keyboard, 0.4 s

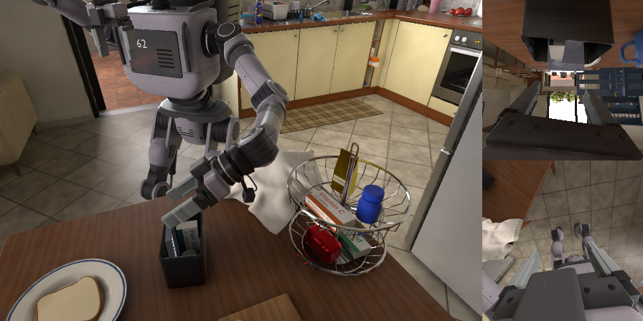R -345 191 841, 0 100 0, -91 0 41, 94. L -146 398 440, -83 52 -20, 14 -15 -98, 82. Camera 568, -1 55 83, 100 2 0

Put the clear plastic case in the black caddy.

L> d9 r40 w62 z12
